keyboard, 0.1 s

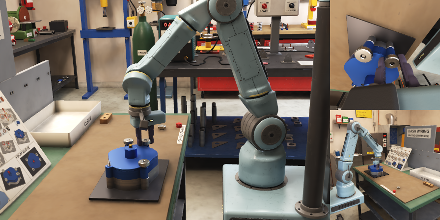R -89 463 1167, -1 100 1, 92 0 39, 27. Base. Camera 563, -1 30 95, 100 3 0

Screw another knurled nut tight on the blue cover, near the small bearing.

> d1 w2 e12 x27
